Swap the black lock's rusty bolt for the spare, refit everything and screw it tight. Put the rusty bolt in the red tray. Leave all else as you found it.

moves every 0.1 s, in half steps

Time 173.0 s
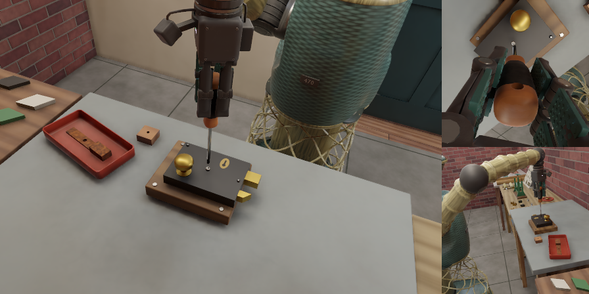C545 R504579357500600501484499599029e458529468

R501500497500390500500e478540483
R502500496500392500500
R503500498500392500500e481538486
R503500498500390500500
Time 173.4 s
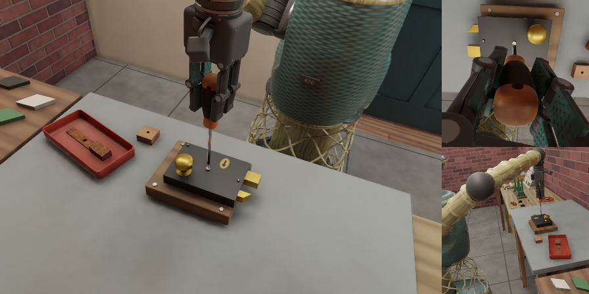C545 R504579356500600500412500548029e453537464

R502500499500390500500e483538485
R502500499500416500500
R502500499500458500500
hold
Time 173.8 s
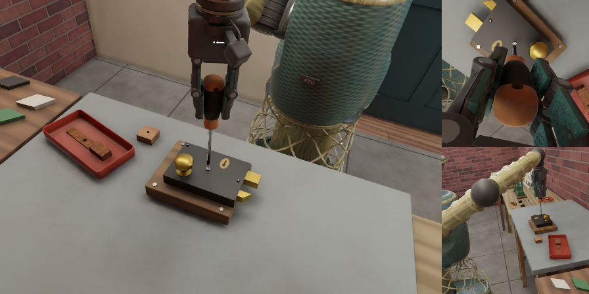C545 R504579356500600500400500491029e451543462

hold
hold
R500504500
R501510497
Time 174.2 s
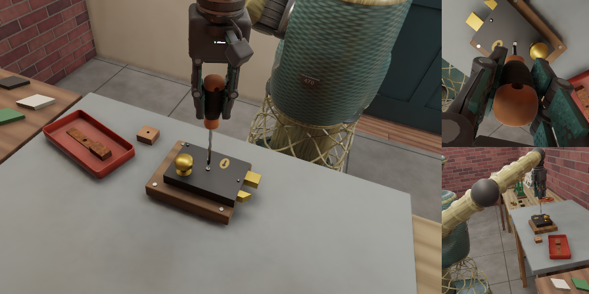C545 R504579356500600500400500490029e451543462

R501516497
R502520499500506500500
R500514500500544500500e499496506
R500508500500584500500e506482510
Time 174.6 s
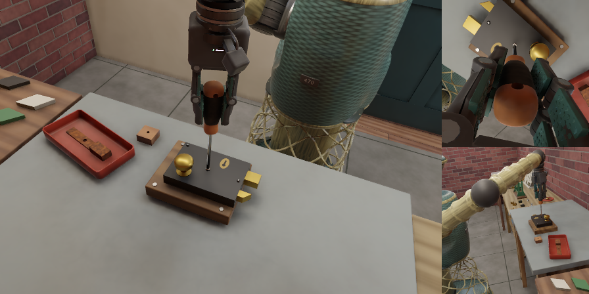C545 R504582356500600500400500503030e451543462

R498506501500604500500e511472514
R501506502500608500500
R501506502500608500500e516466514
R501508502500608500500
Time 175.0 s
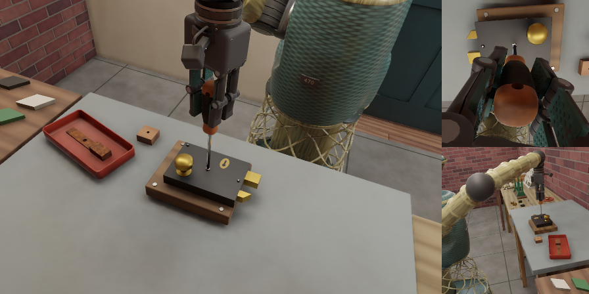C545 R504582356500600500430500572029e454536465

R501508502502610499500e520464513
R503508501502612499500e524464511
R503508501503612501500e527462509
R503508501503612501500e530460510
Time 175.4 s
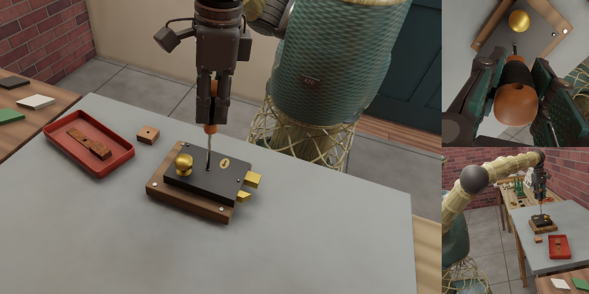C545 R504582356500600500505500600029e459528468

R503508501502612499500e531458511
R503508501502614499500e535456511
R503508498502614499500e540456508
R503508498502618499500e545456507
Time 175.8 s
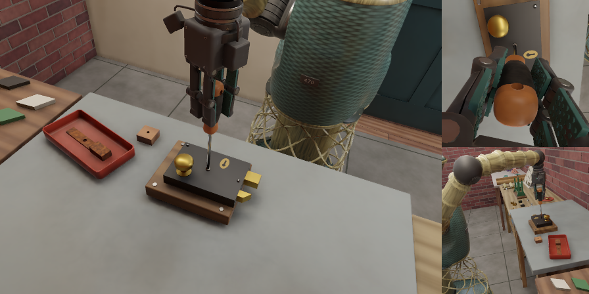C545 R504582357500600500577500564029e466518471

R503508498502618499500e549454507
R503510498502618499500e552454507
R503510498500618500500e557452504
R503510498500620500500e562452504
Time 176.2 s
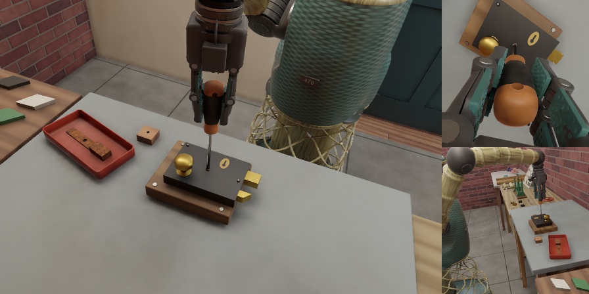C545 R505582356500600500598500483029e477508473

R502510499502618499500e566454503
R501510497502618499500e573456499
R501510497500620500500e577458498
R502510499501620502500e582458495
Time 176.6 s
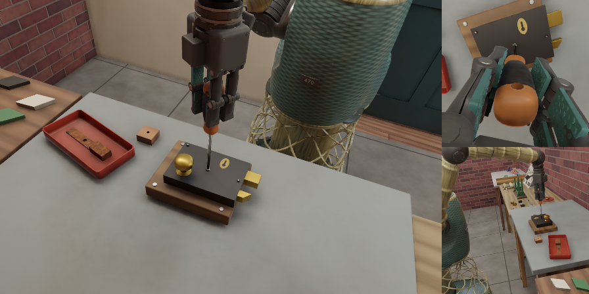C545 R505582356501600500550499414029e491499473

R500510500501620502500e590460492
R500510500501620502500e597464488
R500510500503620501500e602470485
R500510500503618501500e606474480
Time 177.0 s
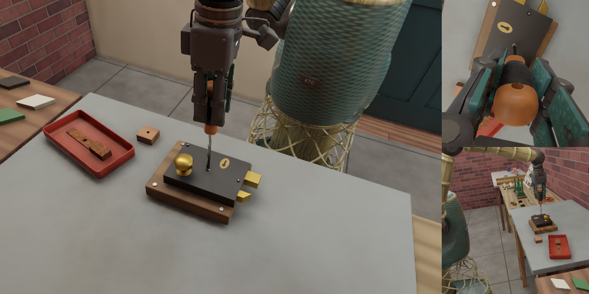C545 R504582356501600499466499406029e510491472

R501510502504620502500e608480476
R501510502504620502500e609488473
R501510502506620501500e610494468
R502510503504618500500e612502464
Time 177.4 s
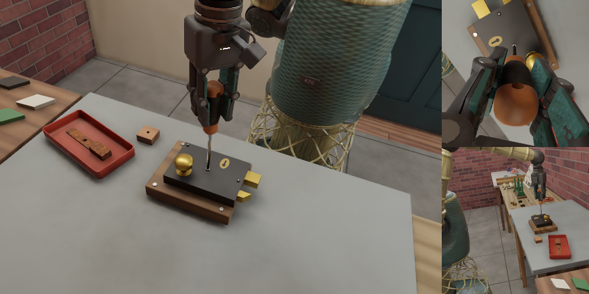C545 R504583356501600498406500466029e531488469

R504510502504608500500e603506465
R506510501506566501500e564508474
hold
R501510502
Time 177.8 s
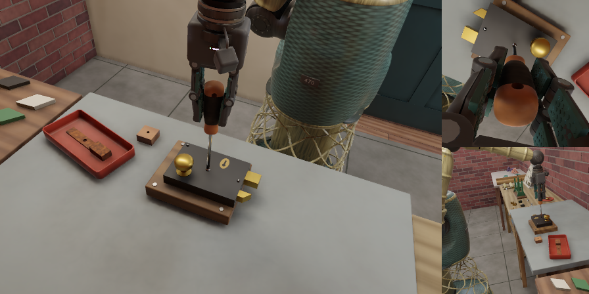C545 R505583356499600499401499516029e545488465

hold
R501508502503498498500
R502496499504484500500
R502486499504462500500
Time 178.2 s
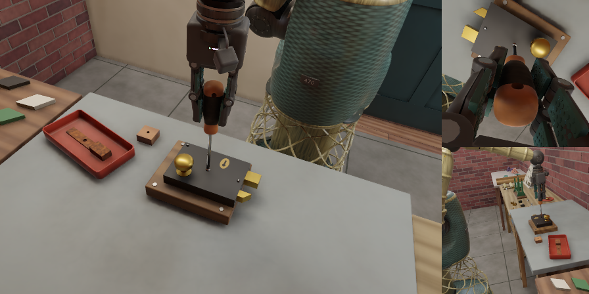C545 R504583356499600499401500514029e544488465

R502482499502426499500
R503486501500396500500e410496529
R503494501500384500500e396502531
R503498501499384498500
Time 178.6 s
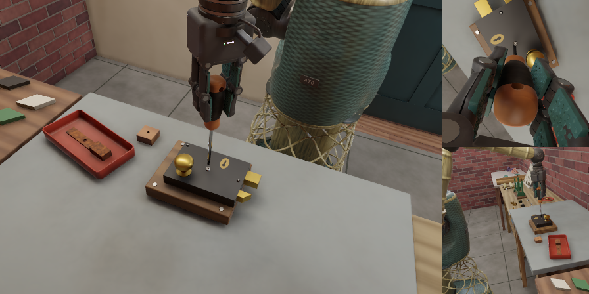C545 R505580356499600500416499446029e528488470

R503498501499384498500e400514521
R504498502500380500500
R502500503500382500500e402526513
R502502503500382500500
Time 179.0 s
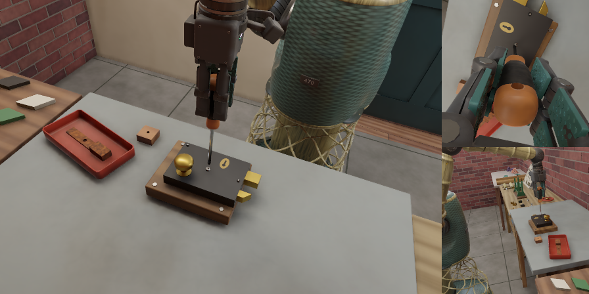C545 R505580356500600500488500401029e507492474

R499500503500382500500e407536507
R501498502500382500500
R501500502500384500500e416544502
R499500503500384500500
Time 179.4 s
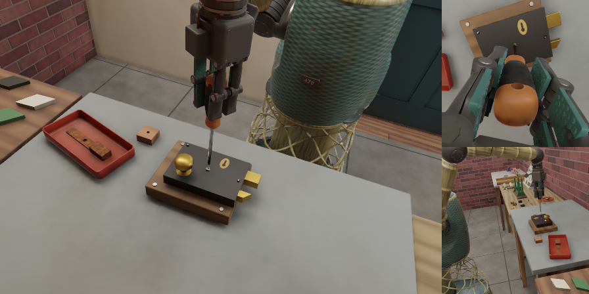C545 R505579357500600500568500427029e488500475

R499500503500382500500e426548495
R499500503500382500500
R498502501500382500500e437552490
R497500499500382500500
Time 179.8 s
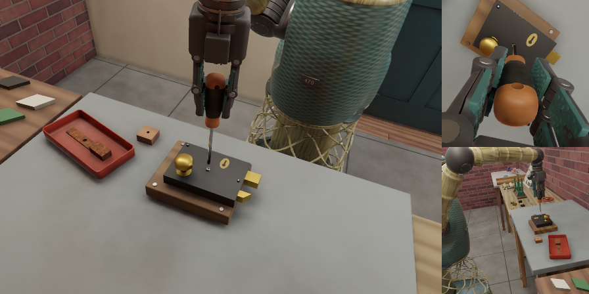C545 R505580358500600500600500495029e474510474

R497500499500384500500e449550487
R500500500500386500500
R500500500500388500500e460546485
R499500498500388500500
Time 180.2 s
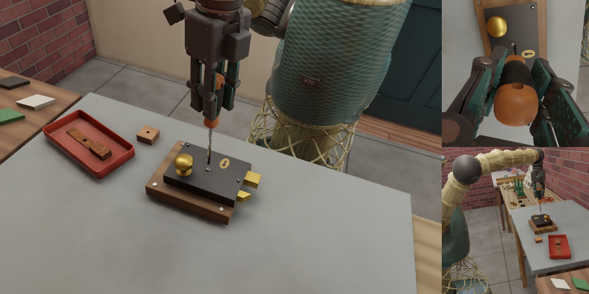C545 R504579357500600500561500579029e464520471

R499500498500388500500e466546484
R499498498500388500500
R499500498500426500500
R502500499500470500500
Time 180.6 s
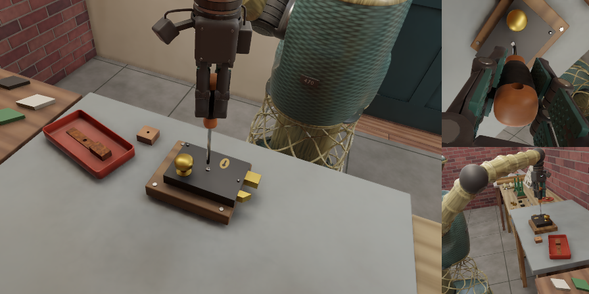C545 R504580357500600501493500600029e458528468

hold
hold
R501502497
R500504493
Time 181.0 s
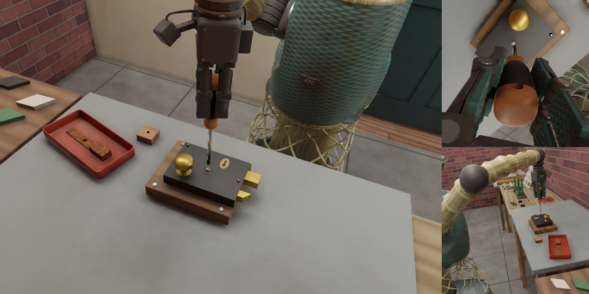C545 R504580357500600500490500600029e458528468

R501506494
R501508497e495508496
R500512500
R501516502500506500500
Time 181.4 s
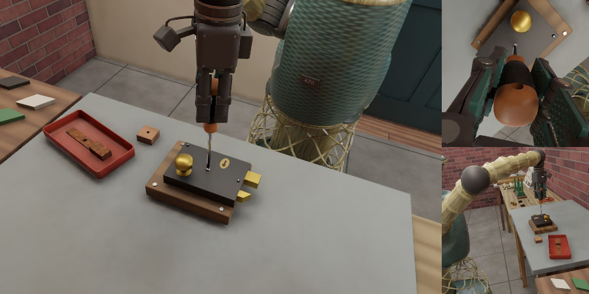C545 R504582356500600500490500600029e458530467

R501512502500544500500
R503508501500586500500e520470509
R503506501500606500500e525464510
R503508501500608500500
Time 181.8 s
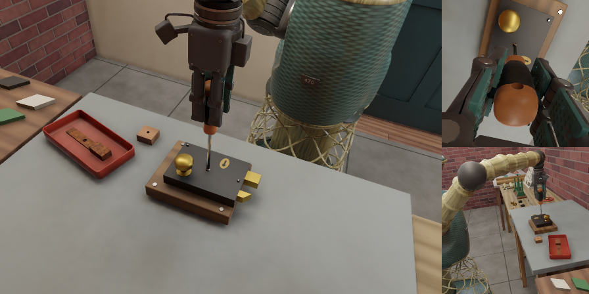C545 R504582356500600500540500591029e461524469

R503508501500610500500e537458510
R503508498502610499500e539460509
R503508498502612499500e544458505
R503508498502608499500e544458505
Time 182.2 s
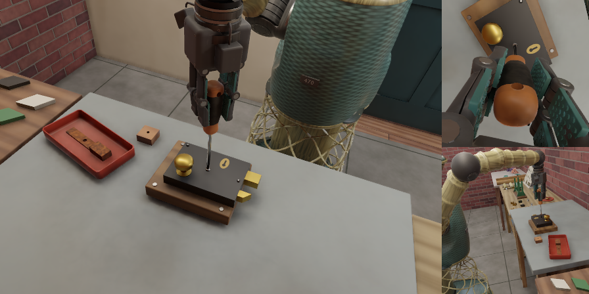C545 R504582356500600500594500535029e469515471

R502508499500582500500e534468505
R502508499500556500500e525480503
R499500498500490500500e494504499
Re486510497
